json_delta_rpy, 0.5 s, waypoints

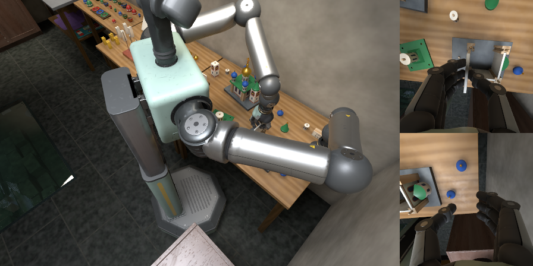R 524 -322 972, 0 0 -100, 36 -93 0, 39, tips 0 -29 145, 23 27 147, 0 28 147, -23 27 146. L 425 -63 983, 9 14 -99, 38 -92 -9, 0, tips 0 10 145, 23 -8 147, 0 -8 146, -23 -7 147. Base. Camera -33 -574 1865, 16 54 -82, 93 -36 -5

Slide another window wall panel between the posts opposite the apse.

{"right": {"position": {"x": -0.1, "y": -0.1, "z": 0.0}, "thumb": {"thumb_x": 0.0, "thumb_y": -0.5, "thumb_z": -0.1}, "index": {"index_x": 0.0, "index_y": -0.2, "index_z": -0.1}, "middle": {"middle_x": 0.0, "middle_y": 0.1, "middle_z": -0.1}, "ring": {"ring_x": 0.0, "ring_y": 0.2, "ring_z": 0.0}}, "left": {"position": {"x": 0.4, "y": -1.7, "z": -7.5}, "thumb": {"thumb_x": 0.0, "thumb_y": -30.9, "thumb_z": -19.4}, "index": {"index_x": 0.0, "index_y": 17.1, "index_z": -8.1}, "middle": {"middle_x": 0.0, "middle_y": 17.0, "middle_z": -9.0}, "ring": {"ring_x": 0.0, "ring_y": 17.8, "ring_z": -8.5}}, "base": {"forward": -0.1, "left": 0.2, "turn_left": 0.0}}
